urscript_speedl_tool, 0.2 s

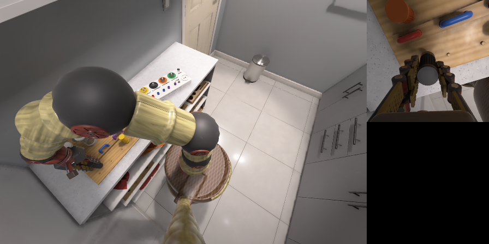R -469 693 106, 0 100 0, 79 0 62, 30. Base. Camera 794, 0 89 45, 100 0 0

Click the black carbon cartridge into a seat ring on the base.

speedl(in_tool([0.014, 0.023, -0.048, 0.00, 0.00, 0.00]), a=5)
rq_move(213)
set_base([0.000, 0.000, 0.00])
